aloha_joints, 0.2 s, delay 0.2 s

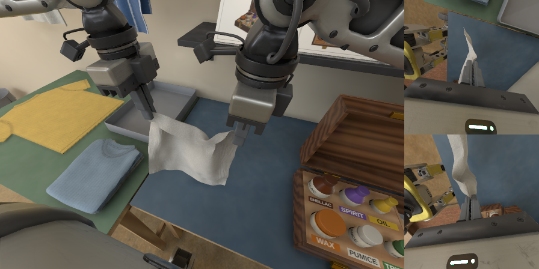R joints 96 11 -75 108 -79 102 10, 318 27 275, 0 3 -100, 100 -1 0, 2. L joints 130 67 -111 128 116 -87 -31, 321 225 276, 0 -14 -99, 100 0 0, 2. Torso joints 423. Base. Head 20 48. Camera 114 27 495, 63 23 -74, 34 -94 0
[2.273, 1.174, -1.942, 2.238, 2.017, -1.513, -0.544, 0.02, 1.675, 0.188, -1.307, 1.886, -1.387, 1.772, 0.175, 0.02, 0.423, 0.000, 0.000, 0.000, 0.349, 0.836]

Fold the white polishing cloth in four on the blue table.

[2.261, 1.174, -1.951, 2.252, 1.999, -1.503, -0.536, 0.00, 1.697, 0.205, -1.336, 1.904, -1.370, 1.739, 0.175, 0.00, 0.423, 0.000, 0.000, 0.000, 0.350, 0.836]
